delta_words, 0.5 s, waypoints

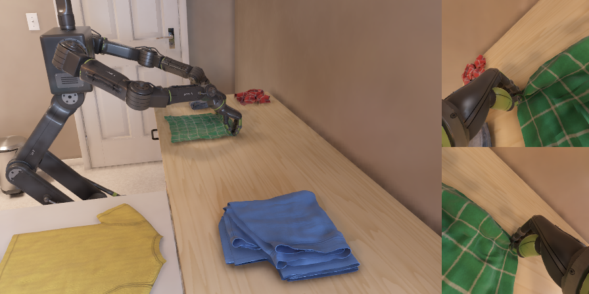R 41 627 1556, 3 100 1, 97 -3 24, 0, tips 15 39 125, 21 51 126, 3 49 126, -12 47 122, -28 49 109. L -20 627 1821, 1 100 1, -98 1 -22, 0, tips 16 -39 124, 22 -52 126, 2 -47 125, -13 -46 122, -28 -49 109. Base. Camera 1423, -1 41 91, 100 2 0

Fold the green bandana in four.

R left 4 up 8 near 2 cw 1 open 1t505538480i497477488m502488494r500501500l500500500 L left 3 up 7 tipaway 1 tipright 1t504464481i497521490m503510495l500500500 B500500500
